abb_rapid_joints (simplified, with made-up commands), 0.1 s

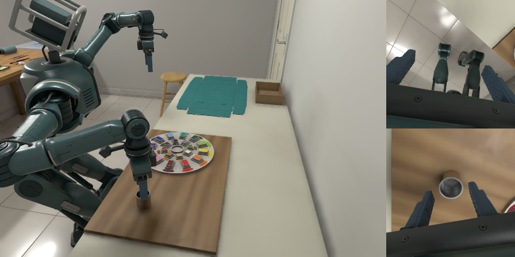R joints 87 103 -77 113 -85 99 5, 294 -500 78, 0 0 -100, -10 100 0, 57. L joints 134 37 -103 101 -54 98 -117, 391 144 251, 0 0 -100, 0 -100 0, 110. Torso joints 256. Base. Camera 290 -1117 607, 21 85 -48, 97 -24 1
T_ROB_R: MoveAbsJ [86.6,103.1,-76.7,113.2,-85.3,99.0,5.0], v10, fine, tool0;
T_ROB_R: g_MoveTo 57.3;
T_ROB_L: MoveAbsJ [133.8,36.9,-102.9,101.0,-53.5,97.7,-117.3], v10, fine, tool0;
T_ROB_L: g_MoveTo 110.0;
Set_torso [255.9];
Set_base [0.0,0.0,0.0];

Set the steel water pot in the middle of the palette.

T_ROB_R: MoveAbsJ [86.0,103.1,-77.3,113.3,-85.7,97.8,5.1], v30, fine, tool0;
Set_base [-0.3,-0.1,0.0];
